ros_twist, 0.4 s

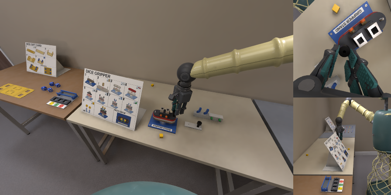R 596 -128 133, 0 0 -100, 92 39 0, 24. Base. Camera 135 7 606, 76 7 -65, 9 -100 0

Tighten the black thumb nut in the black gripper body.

twist: {linear: {x: -0.033, y: 0.003, z: 0.000}, angular: {x: -0.01, y: -0.01, z: -2.03}}
gripper: {position: 0.019}
cmd_vel: {linear: {x: 0.000, y: 0.000}, angular: {z: 0.000}}
